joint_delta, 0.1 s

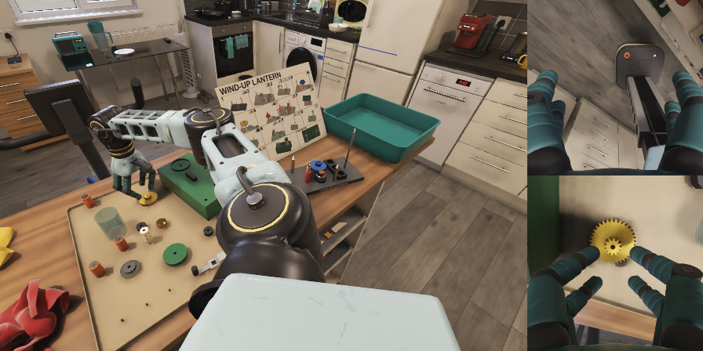R joints 73 66 -79 54 -93 82 98, 495 -566 46, 0 0 -100, 34 94 0, 29, tips 19 -23 131, 19 22 131, -19 23 131, -19 -23 131. L joints 126 68 -94 129 -61 104 -26, 329 227 281, 0 0 -100, 0 -100 0, 112, tips 19 66 131, 19 -66 131, -19 -66 131, -19 66 131. Torso joints 736. Base. Head -83 41. Camera 63 -85 564, 9 -75 -66, -99 -12 0

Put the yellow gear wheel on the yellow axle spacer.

R490493499488503489494499i500501500m500500500r500500500 B500500500
